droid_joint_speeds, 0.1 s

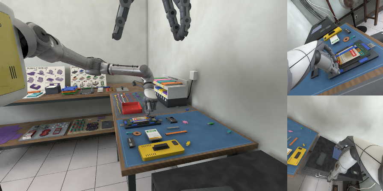R joints 94 53 -54 116 -104 101 -100, 514 -68 409, 0 0 -100, 100 0 0, 104, tips 9 -10 133, 25 112 135, 7 113 135, -11 113 131. L joints 25 68 -29 93 108 -71 -61, 542 418 42, -9 -7 -99, -24 97 -4, 0, tips 18 -39 122, 20 -61 125, 7 -49 68, -11 -47 60. Torso joints 742. Base. Camera 491 -381 364, 4 97 -25, 100 -4 -2

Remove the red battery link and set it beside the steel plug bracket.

[0.00, 0.00, 0.00, 0.00, 0.00, 0.00, 0.00, 0.00, 0.000, 0.000, 0.000, 0.000, 0.000, 0.000, 0.000, 0.000, 0.000, 0.000, 0.000, 0.000, 0.01, 0.03, 0.02, 0.04, 0.02, -0.02, 0.04, 1.00, 0.000, 0.000, 0.000, 0.000, 0.000, 0.000, 0.000, 0.000, 0.000, 0.000, 0.000, 0.000, 0.000, 0.000, 0.000, 0.00]
